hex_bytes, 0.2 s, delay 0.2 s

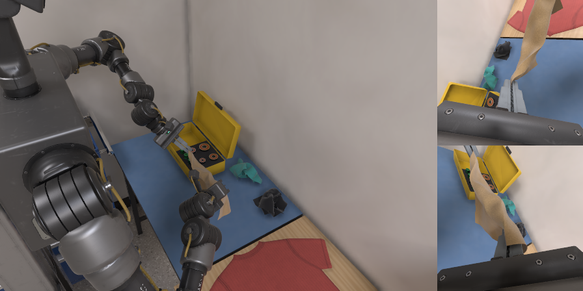R 23 787 704, 29 50 81, 73 -67 15, 2. L -93 787 896, 70 71 -9, -63 55 -55, 2. Base. Camera 1072, 2 65 76, 100 -3 0

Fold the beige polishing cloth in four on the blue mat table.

8167587A49048BF8C1FF48088A67BD7688EF77BFA7800800800
